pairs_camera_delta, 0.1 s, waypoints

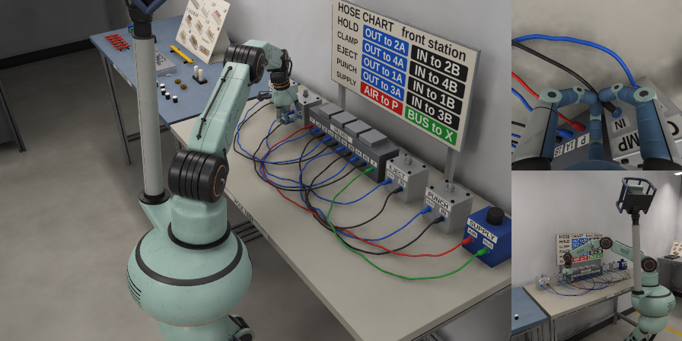R 125 -180 1974, 21 78 58, 63 -57 53, 2, tips 0 -8 132, 11 5 134, -6 1 133. Base. Camera 1004, -7 -83 -56

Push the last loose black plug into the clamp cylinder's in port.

position x=+4 y=+0 z=+2 rotation rx=+0.1 ry=+0.1 rz=+0.0 grip=-2 thumb thumb_x=+0 thumb_y=+6 thumb_z=-4 index index_x=-11 index_y=-4 index_z=-7 middle middle_x=+11 middle_y=-4 middle_z=-8 | base forward=+0 left=+0 turn_left=+0.0
